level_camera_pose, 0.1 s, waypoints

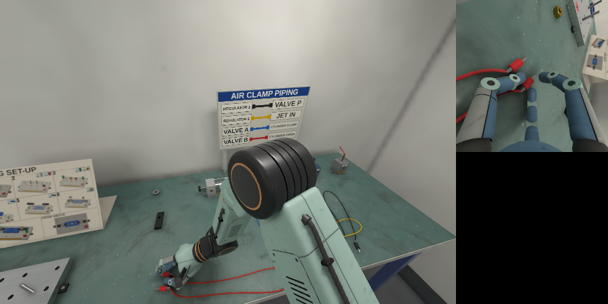R -208 657 259, -78 62 -12, -44 -39 81, 26, tips 0 -21 146, 19 11 147, -18 11 147. Base. Head -13 33. Camera 1528, 0 55 83, 100 0 0
R448664315422562488456461581026t500500500i500500500m500500500 B500500500 E500500

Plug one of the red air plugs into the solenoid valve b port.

R448665315422562488457461581015t500504501i495497500m505497500 E497500
